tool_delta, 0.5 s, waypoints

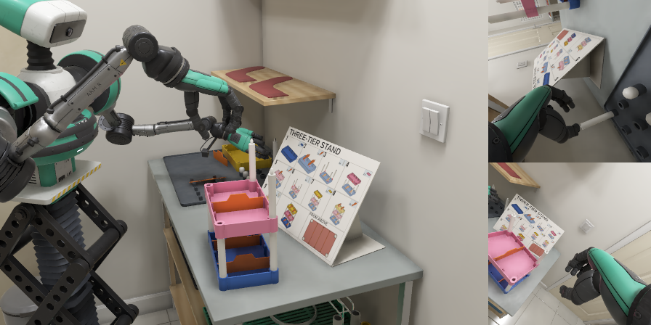R -65 251 879, 14 99 8, 87 -16 47, 29, tips 15 25 124, 21 69 125, 4 69 125, -12 70 122, -28 72 109. L 49 542 1578, 81 46 36, -40 -2 92, 32, tips 15 -23 124, 24 -71 126, 7 -70 126, -10 -41 66, -21 -39 59. Base. Camera 694, -1 34 94, 100 4 0

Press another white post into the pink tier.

R500500500500500500501t500500500i500500500m500500500r500500500l500500500 L492504551501500500501t500500500i500501500m500500500r500500500l500500500 B500500500
